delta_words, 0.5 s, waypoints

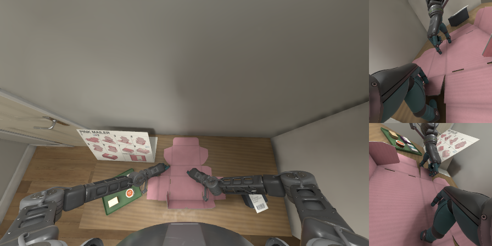R 64 933 -31, -1 100 -1, -83 -1 56, 48, tips 13 4 124, 14 90 125, 6 43 73, -10 40 65. L -152 947 8, 13 99 7, -87 15 -47, 30, tips 17 -16 107, 16 -78 108, 6 -44 74, -10 -40 66. Base. Head 0 69. Camera 950, 0 93 36, 100 0 0

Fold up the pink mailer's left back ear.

R right 5 down 15 near 3 tipright 1 open 1t502500500i501502500m500500500r500500500 L left 1 down 3 near 1 close 1t500499500i500500500m500500500 B500500500 E500500
